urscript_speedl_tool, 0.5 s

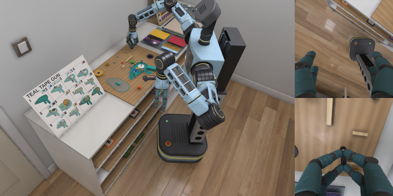R -68 998 1470, 0 100 0, -92 0 40, 0, tips 18 -9 130, 19 6 130, -19 5 130, -19 -7 130. L 106 767 701, 0 100 0, 2 0 100, 112, tips 19 66 131, 19 -66 131, -19 -66 131, -19 66 131. Base. Camera 1064, 4 75 66, 100 -6 0

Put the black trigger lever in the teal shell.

speedl(in_tool([-0.074, -0.063, -0.030, 0.00, 0.00, 0.40]), a=5) # right
rq_move(255) # right
set_thumb([0.000, 0.000, 0.000]) # right
set_index([0.000, 0.000, 0.000]) # right
set_middle([0.000, 0.000, 0.000]) # right
set_ring([0.000, 0.000, 0.000]) # right
speedl(in_tool([-0.001, 0.000, 0.000, 0.00, 0.00, 0.00]), a=5) # left
rq_move(0) # left
set_thumb([0.000, 0.000, 0.000]) # left
set_index([0.000, 0.000, 0.000]) # left
set_middle([0.000, 0.000, 0.000]) # left
set_ring([0.000, 0.000, 0.000]) # left
set_base([0.000, 0.000, 0.000])
